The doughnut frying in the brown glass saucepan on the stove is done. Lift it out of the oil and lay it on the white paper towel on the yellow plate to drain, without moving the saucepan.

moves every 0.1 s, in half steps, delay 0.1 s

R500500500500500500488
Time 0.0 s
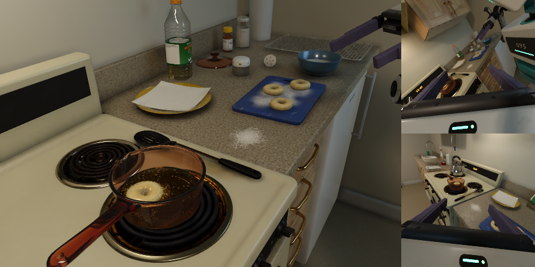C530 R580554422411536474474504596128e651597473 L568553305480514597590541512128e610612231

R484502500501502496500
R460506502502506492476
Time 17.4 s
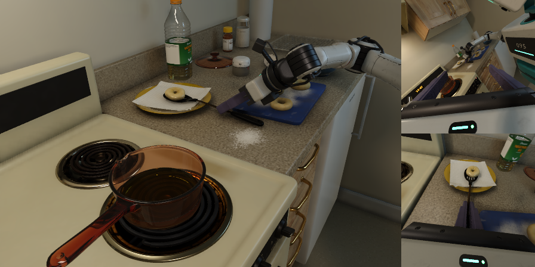C530 R513600455436563544557501582008e610571476 L568553305480514597590541512128e610612231

R497476505482498500500
R496470507476496498500
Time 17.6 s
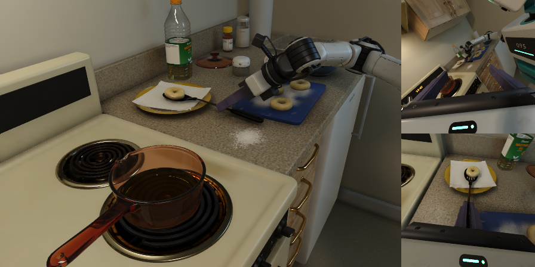C530 R512599456436564541557504582008e611572476 L568553305480514597590541512128e610612231

R495468511471496499500
R495466511469498501500
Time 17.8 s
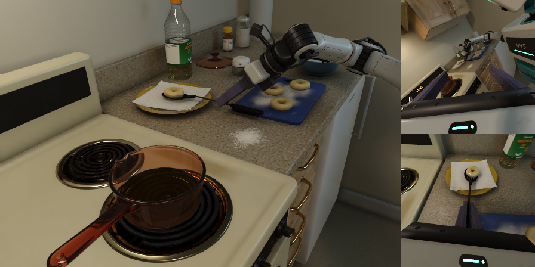C530 R512595457436570532555513582008e612573476 L568553305480514597590541512128e610612231

R497468512468498502500
R497472512468498502500
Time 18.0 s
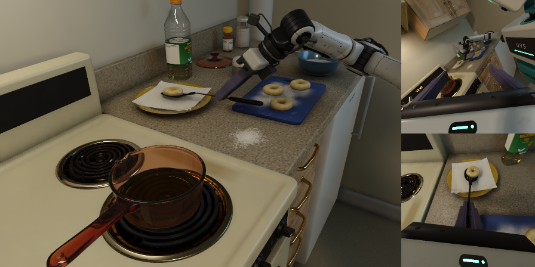C530 R511591458436573522555524580008e614574477 L568553305480514597590541512128e610612231

R499474512467500502500
R500476510467500502500
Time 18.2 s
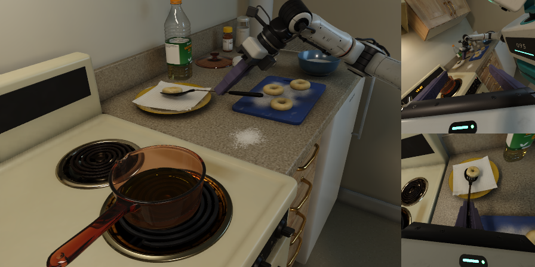C530 R511589459435575513554534577008e615575477 L568553305480514597590541512128e610612231

R500478510468500504500
R500480506472500503500
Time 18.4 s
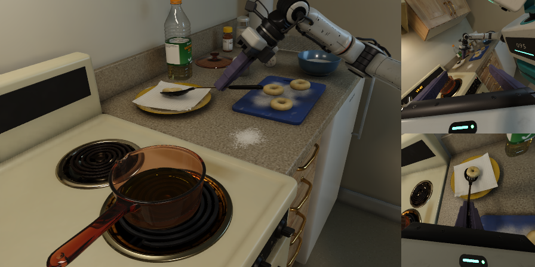C530 R511586460435576503554544572008e616575477 L568553305480514597590541512128e610612231

R500482500475500502500
R500484494481502501500
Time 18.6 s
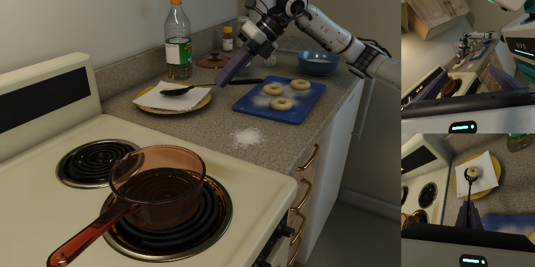C530 R511584461434575495553552567008e616576477 L568553305480514597590541512128e610612231

R499488487485502500500
R498492477492500500500
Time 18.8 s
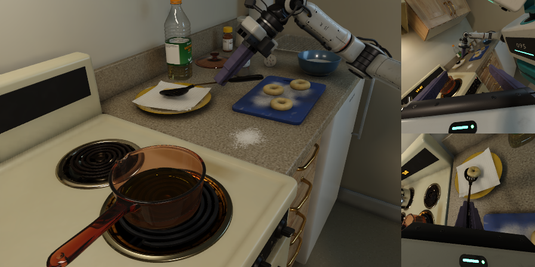C530 R511583460434574490554556563008e616576477 L568553305480514597590541512128e610612231

R497494470496500501500
R498494467
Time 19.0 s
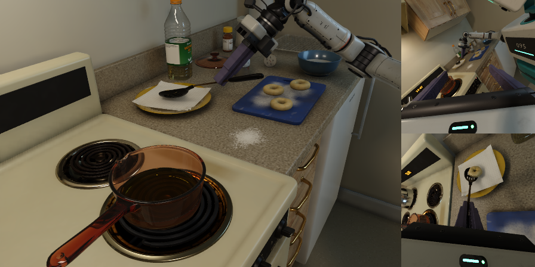C530 R511582457434574488554558561008e616575477 L568553305480514597590541512128e610612231

R498490467502498500500
R498486467506498500500
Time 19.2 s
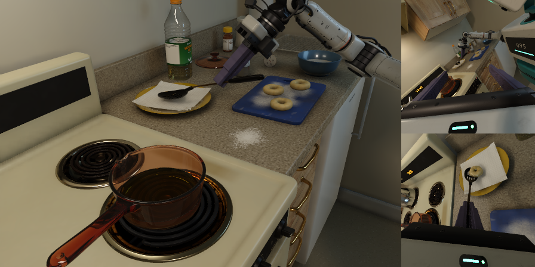C530 R511581454434574488554558561008e615575477 L568553305480514597590541512128e610612231

R500482467511500499500
R499482471513500499500
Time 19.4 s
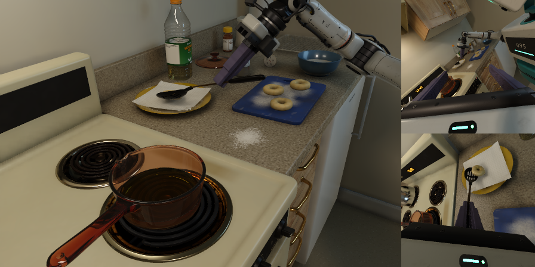C530 R510580450434575490554556563008e614573477 L568553305480514597590541512128e610612231

R499484477510500500500
R500488484508500500500
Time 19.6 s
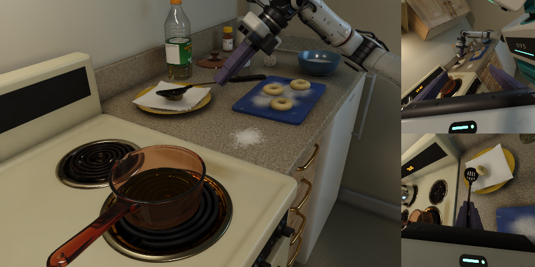C530 R510578447434575493554553566008e612570476 L568553305480514597590541512128e610612231

R499490489506500500500
hold
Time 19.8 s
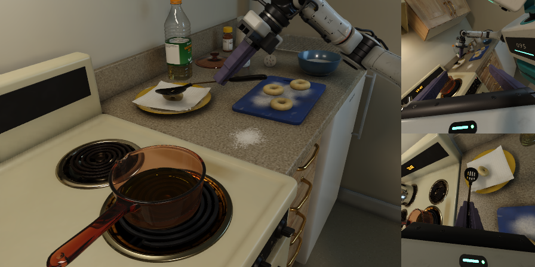C530 R510576445434575496554551567008e610569476 L568553305480514597590541512128e610612231

hold
hold
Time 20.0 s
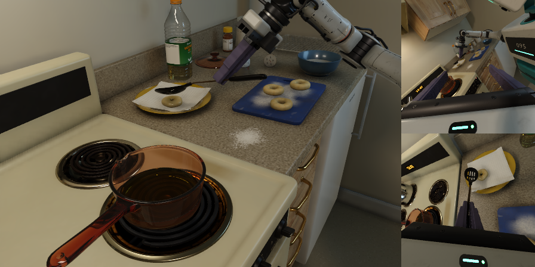C530 R510576445434575496554550568008e610568475 L568553305480514597590541512128e610612231

hold
hold
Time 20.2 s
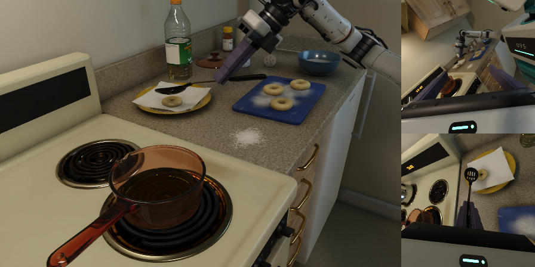C530 R510576445434575496554550568008e610568475 L568553305480514597590541512128e610612231

R499498489504500501500
R498496475510498500500
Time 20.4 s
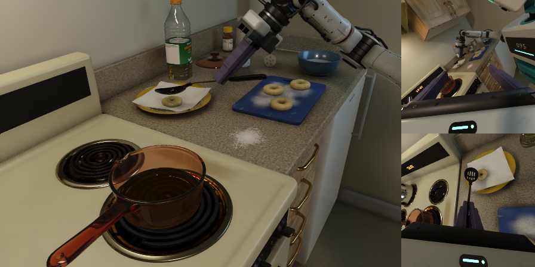C530 R510576445434575496554550568008e610568475 L568553305480514597590541512128e610612231

R495494453518498500500
R491494436525498500500
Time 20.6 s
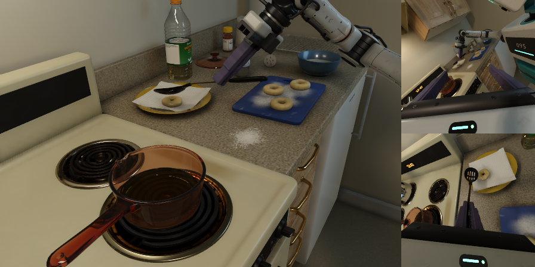C530 R510576441434575500553547570008e608566475 L568553305480514597590541512128e610612231

R487496420531498501500
R484500414533496500500
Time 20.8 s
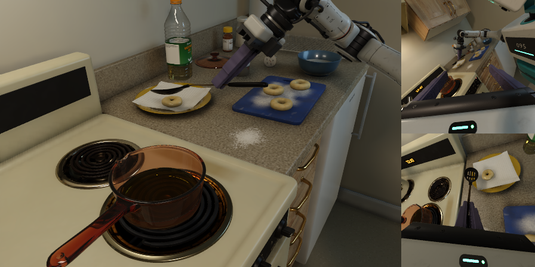C530 R509575434434575507553539575008e604562473 L568553305480514597590541512128e610612231

R484512416531496499500e440438452
R486526422528498497500
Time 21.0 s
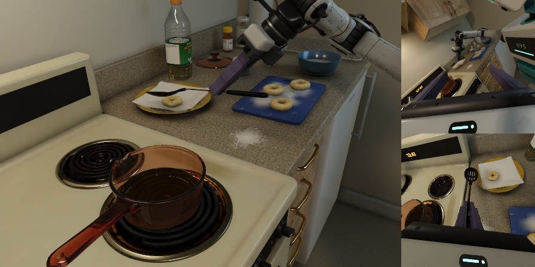C530 R507576424434574516552529580008e598556468 L568553305480514597590541512128e610612231

R487538427526500496500
R486548431526500496500
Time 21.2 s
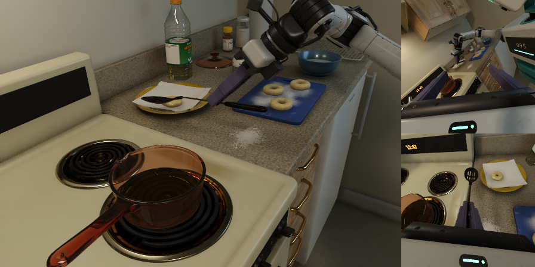C530 R505579416435573523552520583008e591549463 L568553305480514597590542512128e610612231

R485552436523500498500
R487550443521500497500
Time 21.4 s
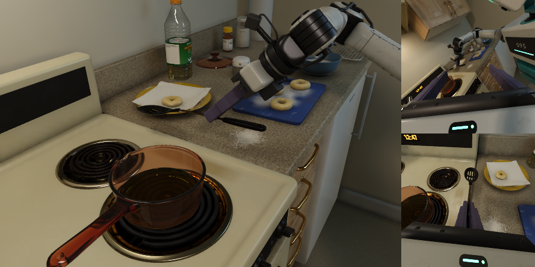C530 R504585408436571531553511584008e584545455 L568553305480514597590541512128e610612231

R490546456517500498500e459486442
R495540470512500501500
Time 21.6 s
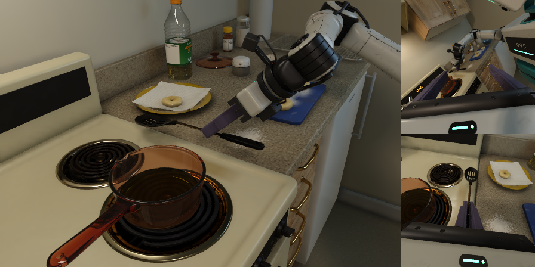C530 R502590402437569536553503585008e577543448 L568553305480514597590541512128e610612231

R498534485506500501500
R500532494503500503500
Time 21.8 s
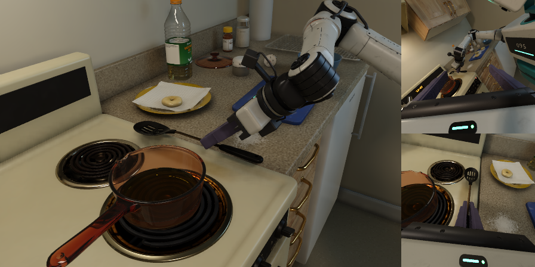C530 R502594400437567539553501585008e574542443 L568553305480514597590541512128e610612231

R500528498
R500524500501498502500
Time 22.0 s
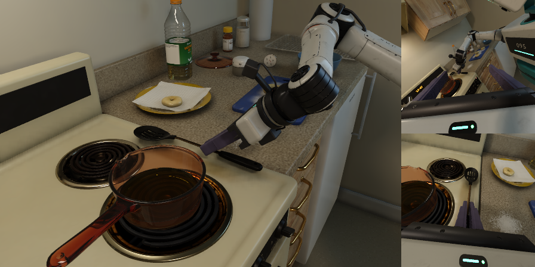C530 R502598399436566540553500585008e573544442 L568553305480514597590541512128e610612231

R500516500501500502500
R500510500
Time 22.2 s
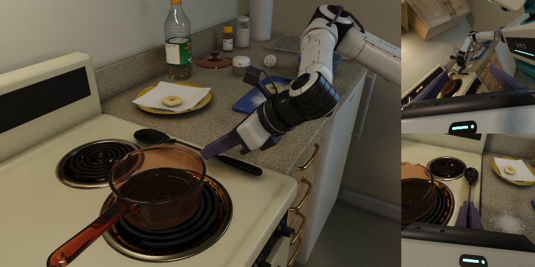C530 R502600400435565540553500585008e572545442 L568553305480514597590541512128e610612231

R500504500
hold
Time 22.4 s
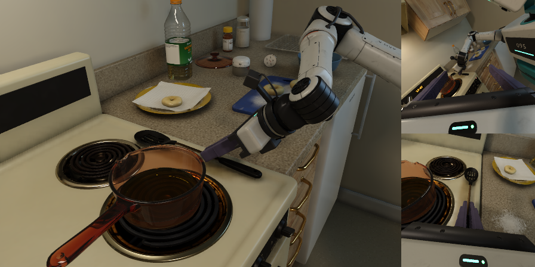C530 R502601399435565540553500585008e572545442 L568553305480514597590541512128e610612231

hold
hold
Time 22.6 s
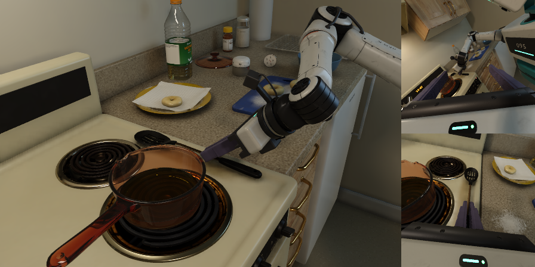C530 R502601400435565540553500585008e572545442 L568553305480514597590541512128e610612231

R500500500502500500518
hold
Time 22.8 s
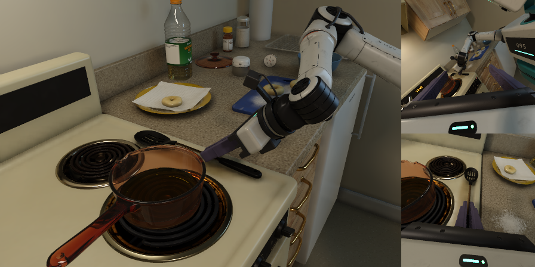C530 R502601400435565540553500585008e572545442 L568553305480514597590541512128e610612231

hold
hold
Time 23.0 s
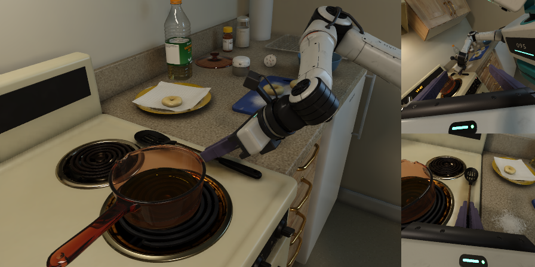C530 R502601400435564541553500585008e572545441 L568553305480514597590541512128e610612231

hold
hold
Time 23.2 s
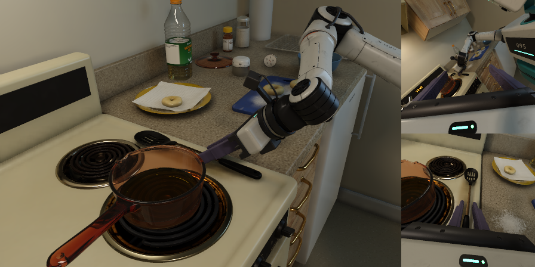C530 R502601400435564541553500585026e572545441 L568553305480514597590541512128e610612231

R502496499
R503486497
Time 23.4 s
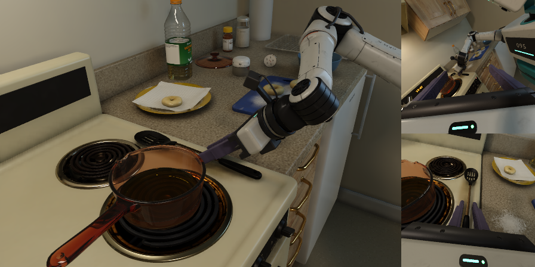C530 R502601400435564541553500585026e572545441 L568553305480514597590541512128e610612231

R508472494500500500503
R515454491
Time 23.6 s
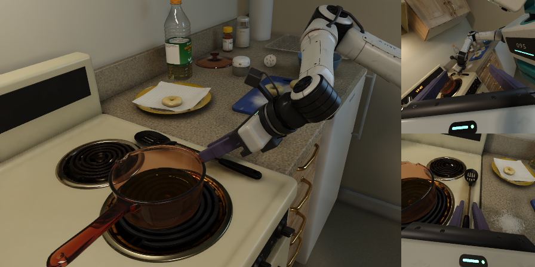C530 R502600399435564541553500585026e572545441 L568553305480514597590541512128e610612231

R522438487500500500513
R529424483e516462492
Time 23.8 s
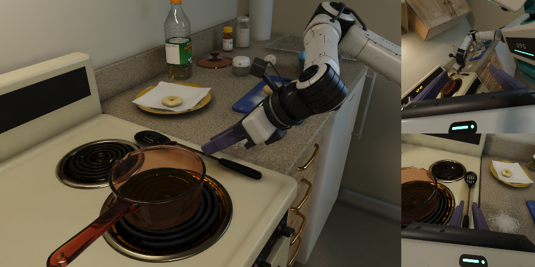C530 R504593398435564541553500585027e573543441 L568553305480514597590541512128e610612231

R532418479500500500513e517456488
R534418480e518456484
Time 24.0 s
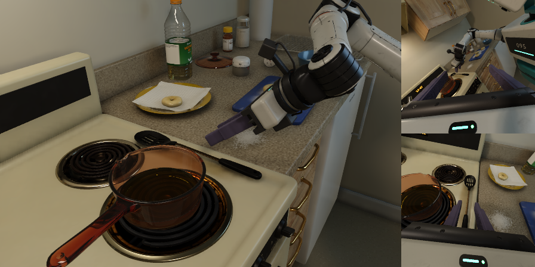C530 R508585396435564541553500585048e574539440 L568553305480514597590541512128e610612231

R529432483500500500504e523454483
R520454486e526456486
